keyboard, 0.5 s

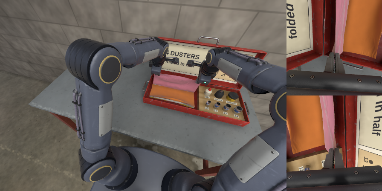R 317 459 462, 10 93 35, 27 -37 89, 3. L 88 458 531, 11 93 36, -27 37 -89, 2. Base. Camera 590, 0 79 61, 100 0 0

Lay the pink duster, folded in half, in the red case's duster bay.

R> a7 f20 s22 i3 l1 z3 L> a6 f19 s21 i2 l1 x2
